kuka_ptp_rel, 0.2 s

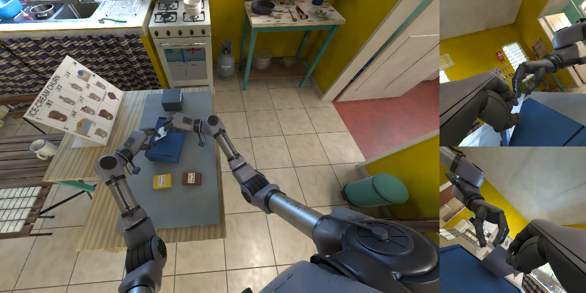R joints 32 -3 75 79 -54 -75, 687 -25 149, 51 65 -56, 30 48 83, 0, tips 15 41 123, 21 53 124, 5 52 125, -11 48 121, -29 50 110. L joints 33 -4 80 58 -66 -49, 667 37 144, 28 -58 -77, -51 59 -63, 14, tips 15 -32 124, 22 -62 125, 5 -61 125, -12 -62 122, -31 -62 110. Torso joints 491. Base. Camera 215 -33 725, 41 -24 -88, -51 -86 0

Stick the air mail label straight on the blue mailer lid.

R: PTP_REL {A1 -0.91, A2 0.34, A3 0.53, A4 -1.94, A5 -0.73, A6 0.62}
L: PTP_REL {A1 4.65, A2 -1.15, A3 -9.68, A4 1.16, A5 3.10, A6 -4.30}
